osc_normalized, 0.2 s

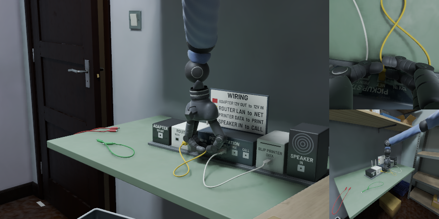R 813 -281 40, 10 -8 -99, -25 96 -10, 0, tips 0 -13 158, 15 5 159, -15 13 160. Base. Camera -67 -1240 474, 58 78 -22, 80 -60 0

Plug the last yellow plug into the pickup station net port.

[0.014, 0.004, 0.000, 0.000, 0.000, 0.000, 1.00, 0.000, 0.000, 0.000, 0.000, 0.000, 0.000, 0.000, 0.000, 0.000, 0.000, 0.000, 0.000]
